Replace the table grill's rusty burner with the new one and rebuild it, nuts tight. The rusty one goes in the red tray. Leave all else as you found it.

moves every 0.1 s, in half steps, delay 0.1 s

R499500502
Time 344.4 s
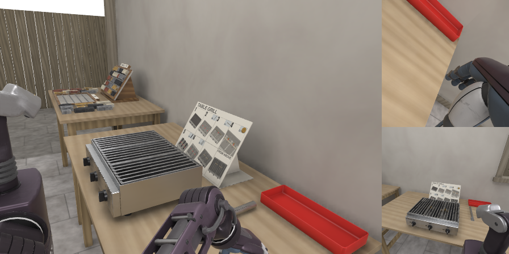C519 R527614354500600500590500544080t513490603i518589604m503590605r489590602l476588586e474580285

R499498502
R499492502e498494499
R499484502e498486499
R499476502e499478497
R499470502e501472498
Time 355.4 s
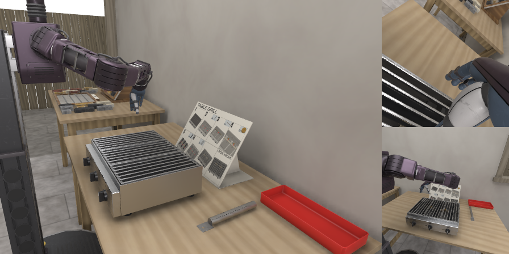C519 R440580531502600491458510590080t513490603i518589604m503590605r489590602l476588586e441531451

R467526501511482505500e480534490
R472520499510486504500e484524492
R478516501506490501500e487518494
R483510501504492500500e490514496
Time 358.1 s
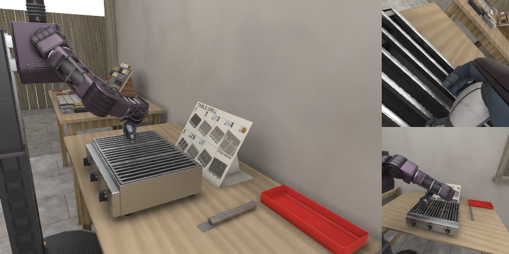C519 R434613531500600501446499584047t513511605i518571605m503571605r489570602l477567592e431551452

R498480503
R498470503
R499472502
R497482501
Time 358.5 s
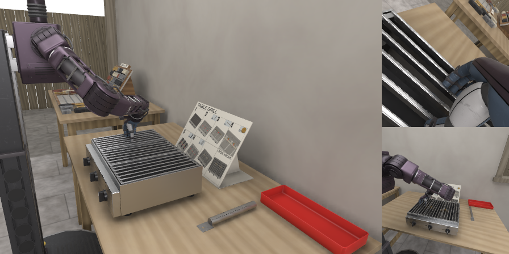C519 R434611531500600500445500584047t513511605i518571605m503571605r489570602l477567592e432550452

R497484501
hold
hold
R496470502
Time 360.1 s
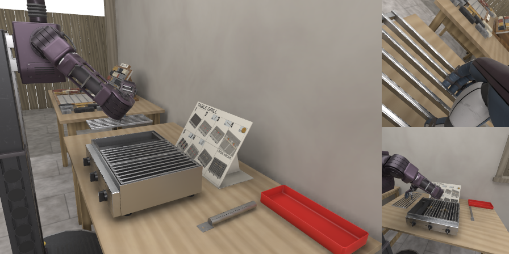C519 R413603568500600499446501584047t514512605i518571605m503571605r490570602l477567592e433564487

R455548573
R454554570
R454554570
R455554569
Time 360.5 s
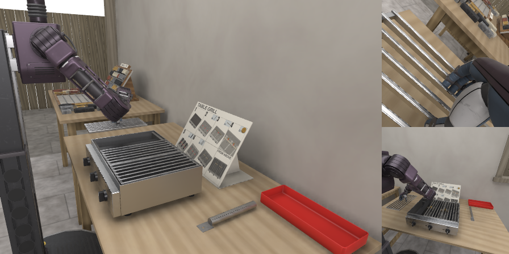C519 R405613582500600499446500584047t514512605i518571605m503571605r490570602l477567592e428569498

R457552570
R456552567
R458552564t501540485
R468554548
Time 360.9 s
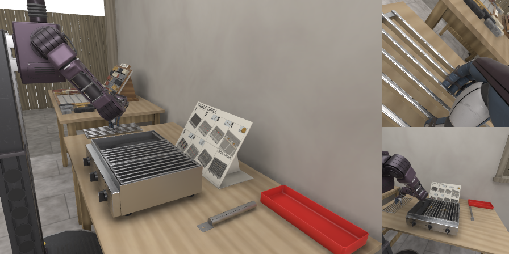C519 R396625596500600499446501584047t514512605i518571605m503571605r490570602l477567592e418573513

R479552530e471496543
R491546511e489492529
R499538502e499492521
R501532498e499494516
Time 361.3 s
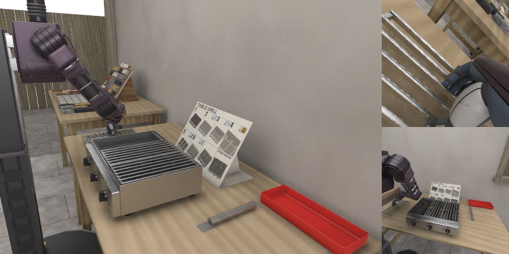C519 R391637603500600499446501584047t512512605i518571605m503571605r490571602l477567592e411572523

R501526498e495498511
R498514499e495500509
Re499502502
hold
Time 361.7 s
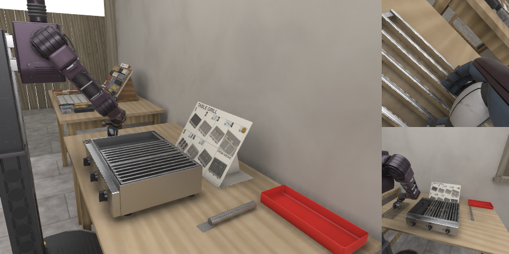C519 R392644603500600500446500584047t512512605i518571605m503571605r490571602l477567592e410572525

hold
hold
hold
R498500499t502531491i499482498m500491498r500495499
Rt500511499i500494500m500497500r500498500
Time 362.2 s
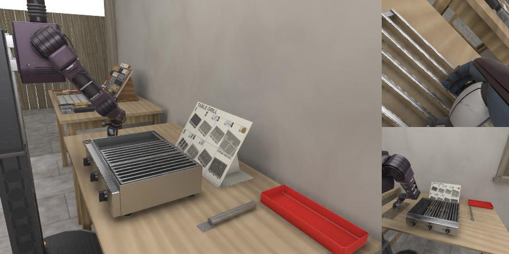C519 R392644603500600500446500584047t512512605i518571605m503571605r490571602l477567592e410572525

Rt500499500i500501500m500501500r500501500l500501500
Rt500497500i500503500m500503500r500503500l500504500
Rt500496499i500505500m500505500r500505500l500505500
Rt500491499i500508500m500508500r500508500l500507500
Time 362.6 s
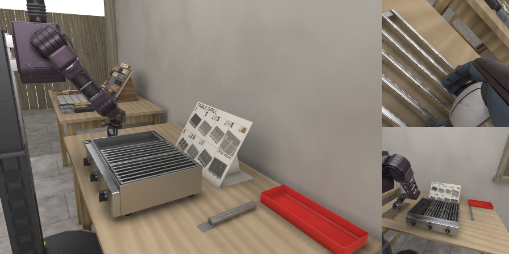C519 R392644603500600500446500584052t512509605i518574605m503573605r490573602l477570592e410572525

Rt500494500i500504500m500509500r500503500
Rt500498500i500498500r500498500l500502500
R500494500m500501500
R503458495t500499500i500496500m500499500
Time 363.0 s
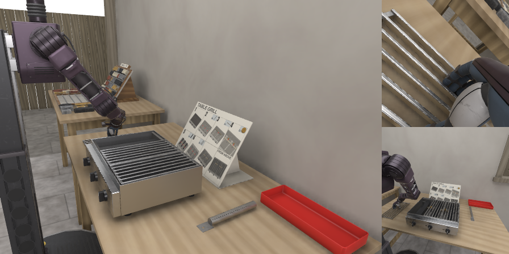C519 R392643603500600500446500584058t512506604i518577605m503576605r490576602l477575592e410572525

R508420484t501506500m500497500l500501500
R524414458t501500500
R539428433t500499500i500499500e571482424
R548438419
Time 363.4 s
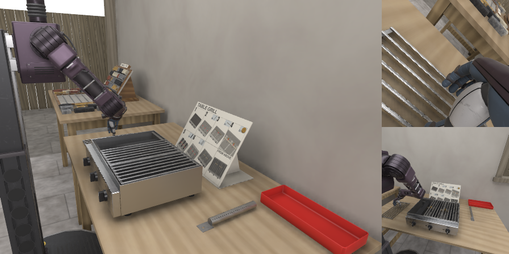C519 R395629598500600500446500584054t513508604i518574605m503574605r490575602l477575592e418571518

R547440416
R547440416t500499500
R547440416
R549440417
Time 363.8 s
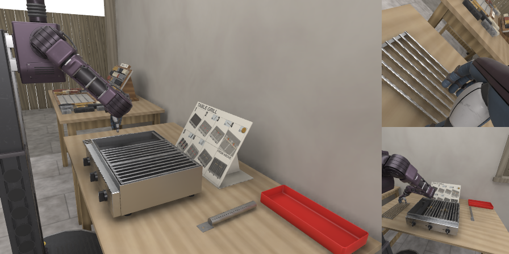C519 R405617580500600500446500584056t512505604i518574605m503574605r490575602l477575592e431566500

R548442419
R547446416
R549452413
R551464409
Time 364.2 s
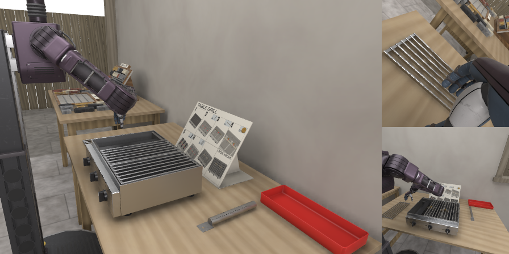C519 R415605563500600500446500584056t513505604i518574605m503574605r490575602l477575592e439557482

R555478407
R557488404
R556496403
R553498403
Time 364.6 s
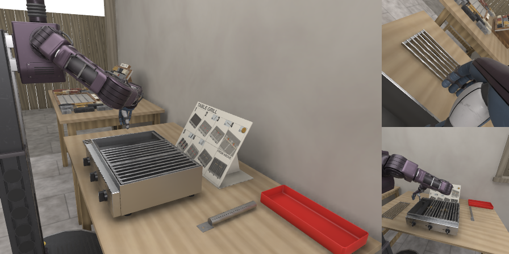C519 R427601543500600500446500584056t513505604i518574605m503574605r490575602l477575592e440548463

R553498406
R556498405
R556498405
R556498403
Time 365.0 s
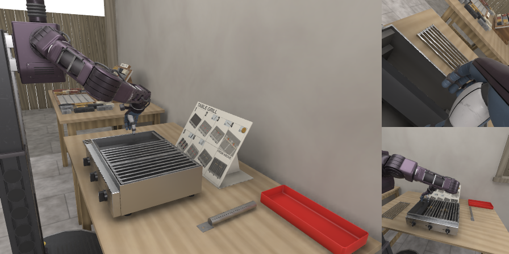C519 R438601524500600500446500584056t512505604i518574605m503574605r490575602l477575592e435538447

R556498403
R554498404
R550500411
R532500445
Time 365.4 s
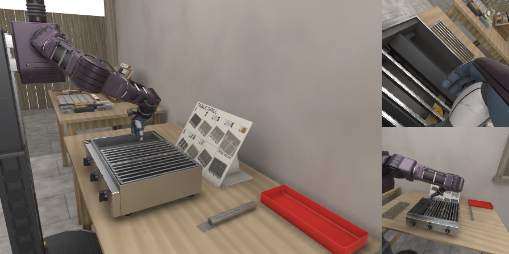C519 R450600503500600500446500584056t513505604i518574605m503574605r490575602l477575592e430530438

R513500480
hold
hold
hold
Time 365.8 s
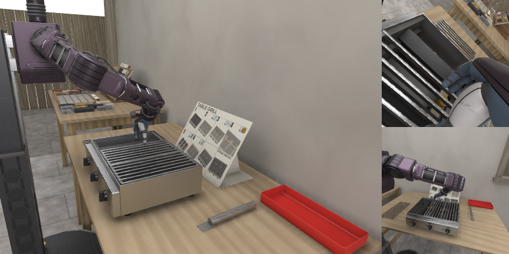C519 R453600498500600500446500584056t512505604i518574605m503574605r490575602l477575592e429528436

hold
hold
R496498502
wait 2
R499500502
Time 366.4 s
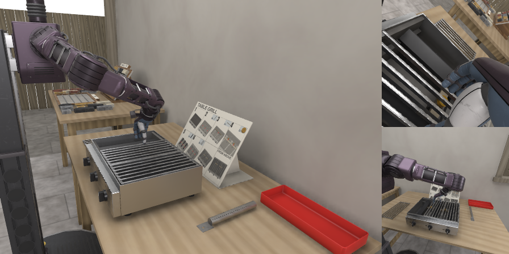C519 R453600498500600500446500584056t512505604i518574605m503574605r490575602l477575592e429528436

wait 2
R499534502
R497568501e509530520
R497572501
R499550502
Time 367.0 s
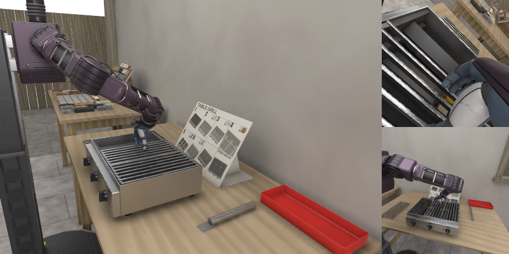C519 R453609498499600500446500584056t513505604i518574605m503574605r490575602l477575592e430532438

R497526501
R496510502
Rt500505500i500496500m500495500r500496500l500496500
Rl500495500
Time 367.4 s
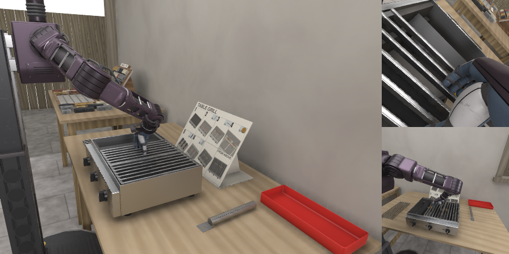C519 R453613498500600501446499584055t512505604i518574605m503572605r490574602l477575592e430535439

Rt500505500i500496500r500496500l500496500
Rt500500501i500495500m500501501r500495500l499500499
Rt500501500i500500499m500500501r500494500l499501498
Rt501516499i500493500m500496500l499499498
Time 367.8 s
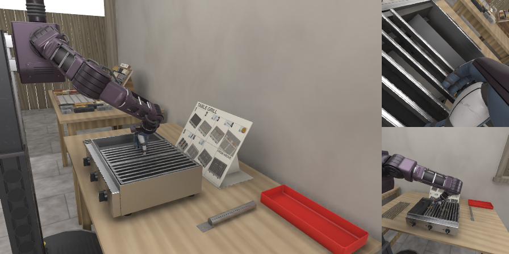C519 R453613499500600501446499584051t513506605i518570606m503570605r490569603l478568594e430535439

Rt502532493i500486498m501492499r500497499
Rt504542487i499479497m501489498r500495499
Rr500494499
Rt503541487i499477496m500487498l500498500
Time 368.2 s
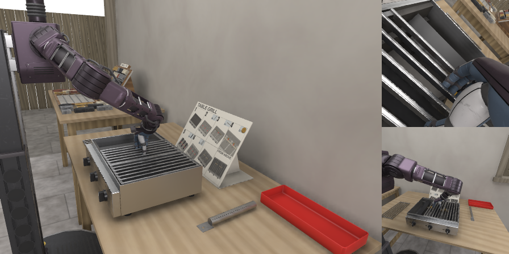C519 R453613498500600501446499584047t513510605i517569605m503569605r489569602l477567592e430535439

hold
Ri500477495
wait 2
R499498502
R499490502
R499480502
R499470502
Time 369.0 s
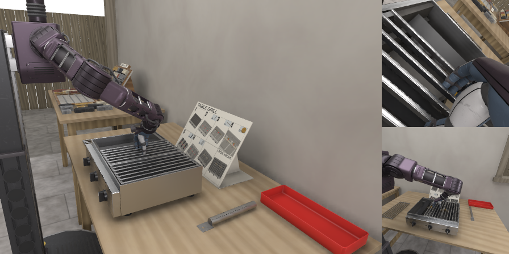C519 R453613498499600500445499584047t513510605i517569605m503569605r489569602l477565592e430534439

R498472503
hold
R497484501
hold
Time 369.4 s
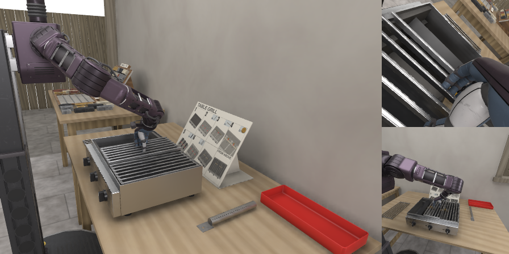C519 R453610499500600500446500584047t513509605i517569605m503569605r489568602l477565592e430533438

hold
R496470502
R493450507
R484444526
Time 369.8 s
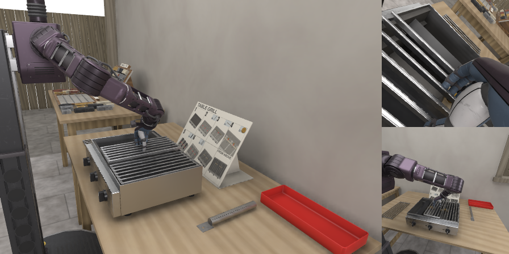C519 R453608498500600500445500584047t513509605i517569605m503569605r489568602l477565592e430532438

R472454546
R460470569
R452484581
R449492586t502541486r501494499
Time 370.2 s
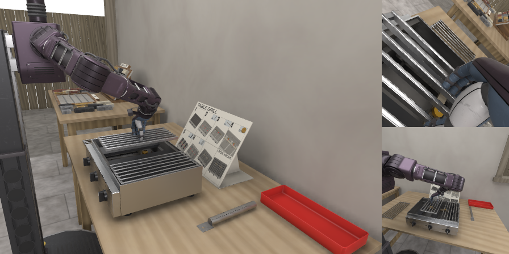C519 R448600506500600500446500584047t513509605i517569605m503569605r489568602l477565592e431530438

R449492586e522528540
R448492588e525530546
R446494587e523532550
R446492587e522536556
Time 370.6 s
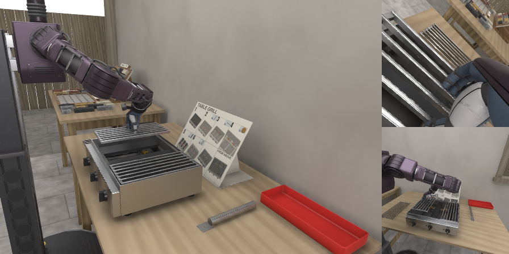C519 R438600524500600499446501584047t513509605i517569605m503569605r490568602l477565592e435537446

R447492585e520536562
R448492583e518536565
R447492585e516536573
R447492585e512534576
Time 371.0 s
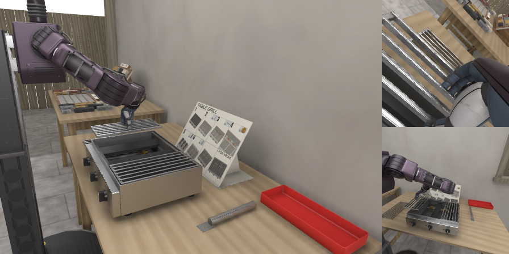C519 R428600542500600499446500584047t513510605i517569605m503569605r490568602l477565592e440545459

R447492585e507532580
R447496585t501541486m501487497e502532584
R448502583e497532585
R449514582e491534584
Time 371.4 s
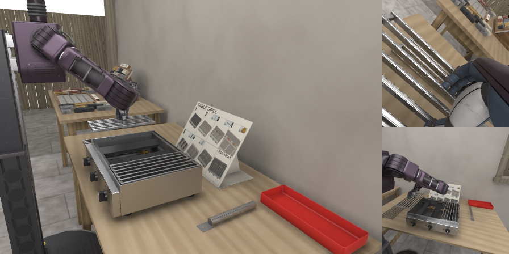C519 R418600559500600499446500584047t513510605i517569605m503569605r490568602l477565592e441552476

R452524578e483534581
R452536574e474536576
R454544570e470534571
R455548569e466532571
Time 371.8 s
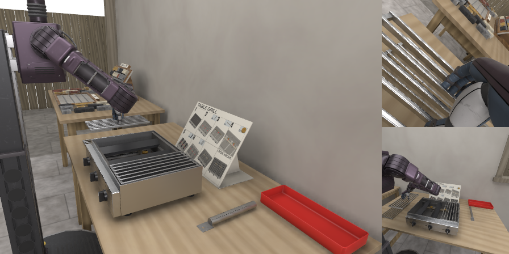C519 R408606575500600499446500584047t513510605i518569605m503569605r490568602l477565592e437560493

R457546570e461526570
R457546570e456524571
R457546570e454520570
R457546565e451518568
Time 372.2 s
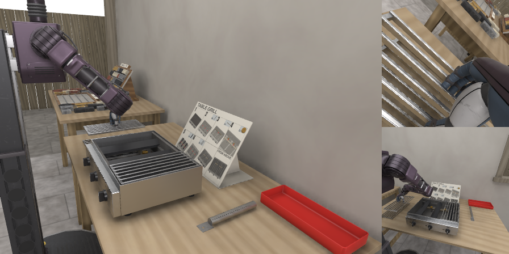C519 R400618590499600499446500584047t513510605i518569605m503569605r490568602l477565592e429566508

R460546560e450514566
R471548543e455510550
R483550524e463510533
R492544509e472510518
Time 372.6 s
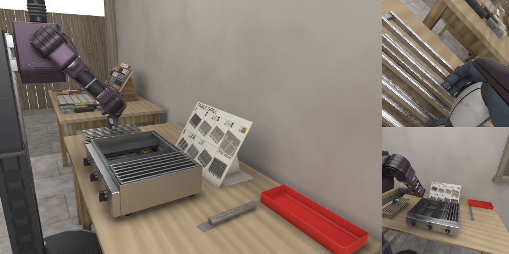C519 R392629602500600499446500584047t512510605i518569605m503569605r490569602l477565592e419569521

R499536502e482508510
R498530499
R498524499
R498512499
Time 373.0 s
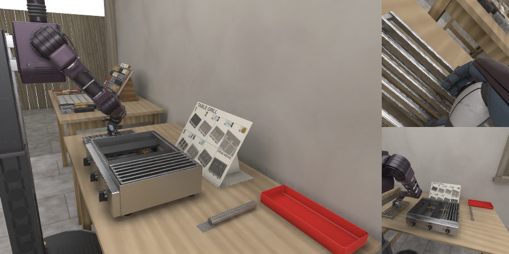C519 R392638604500600500446500584047t512509605i518569605m503569605r490568602l477565592e414571524

hold
hold
hold
hold
hold
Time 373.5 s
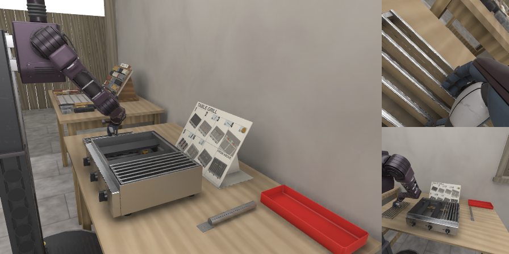C519 R392641604500600500446500584047t512510605i518569605m503569605r490569602l477565592e412571525

R499494497
hold
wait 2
R498500499t501532492i500483498m500490498r500496500
Rt500511499i500494500m500496500r500499500
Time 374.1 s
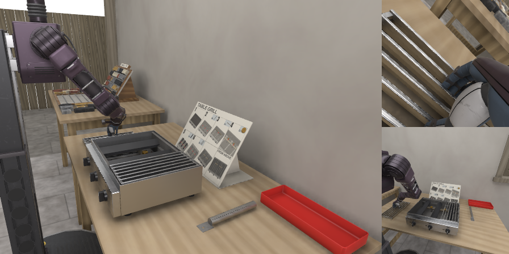C519 R392641603499600500446500584047t512509605i518569605m503569605r490568602l477565592e413571524

Rt500499500i500501500m500501500r500501500l500501500
Rt500497500i500503500m500503500r500503500l500504500
Rt500496500i500505500m500505500r500505500l500505500
Rt500492499i500509500m500509500r500508500l500510500
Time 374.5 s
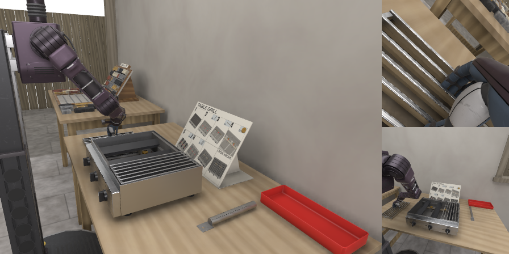C519 R392640603500600500446500584052t512506605i518572606m503571605r490571602l477567592e412571524

R498494499t500495499i500505499m500509499r500503500l500507500
R501458494t500499500i500499500m501510500
R509422485t500504500i500499500m500499500
R526416457t501517500i500493501m500491500
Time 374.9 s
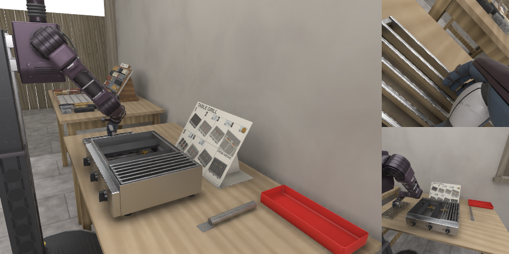C519 R392635602500600500446500584063t512502604i518576605m503580605r490575603l477575592e414571523

R541430429t502530496i500487500m500486499l500501500
R548442415t500502500i500498500m500499500
R549444413t499487500i500504499
R548446415
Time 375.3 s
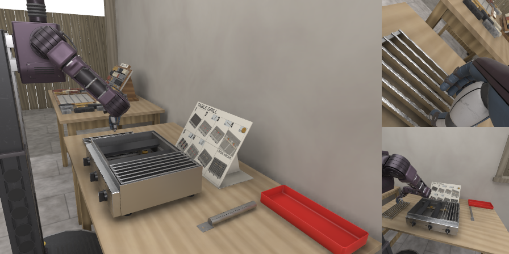C519 R400621588500600501446500584037t513520604i518569606m503570605r490575603l476576591e427568508

R548446415t500490500
R550446416e544454414
R551444414
R550450411
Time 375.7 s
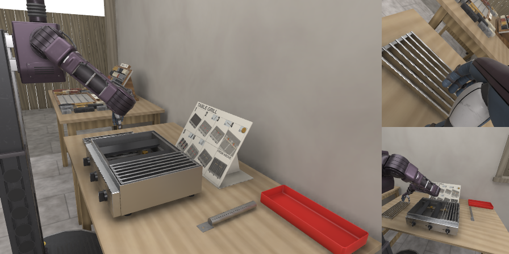C519 R411609571500600501446500584056t513505604i518574605m503574605r490575603l477576591e436561490

R551458409
R553472406
R554486404
R556494403
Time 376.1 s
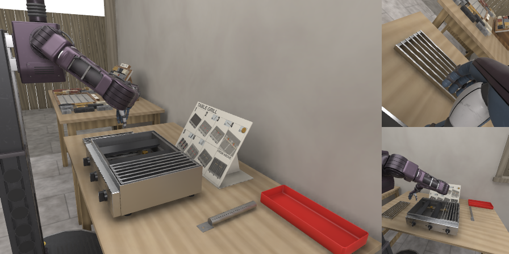C519 R422602552500600500446500584056t513505604i518574605m503574605r490575603l477576591e441550471

R556498403
R556498403
R557498404
R556500403
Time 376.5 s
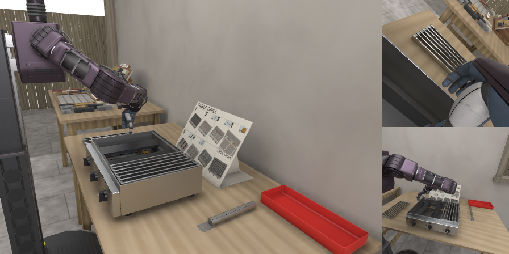C519 R434601531500600500446500584056t513505604i518574605m503574605r490575603l477576591e438541453

R554500404
R554498404
R556498405
R557498404
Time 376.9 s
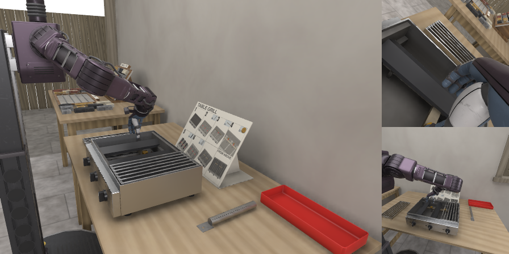C519 R445601511500600500446500584056t513505604i518574605m503574605r490575603l477576591e433533441

R556500403
R556498403
R556498403
R554498404
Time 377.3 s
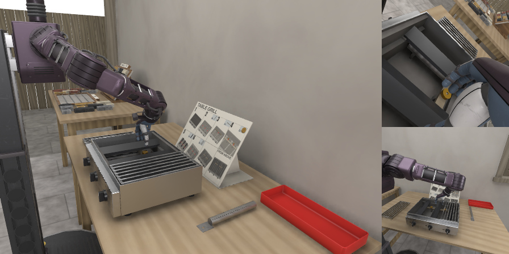C519 R457601491500600500446500584056t513505604i518574605m503574605r490575603l477576591e429527435

R556500403
R556498405
R550498411
R533498443
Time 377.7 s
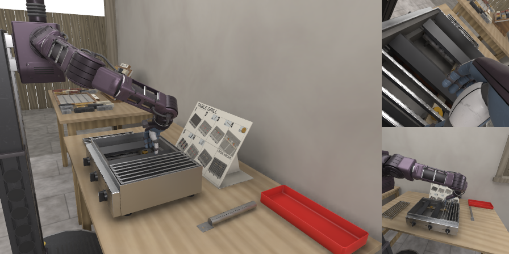C519 R469600471500600501446499584056t513505604i518574605m503574605r490575603l477576591e428527435

Re509500508
hold
hold
R497500501
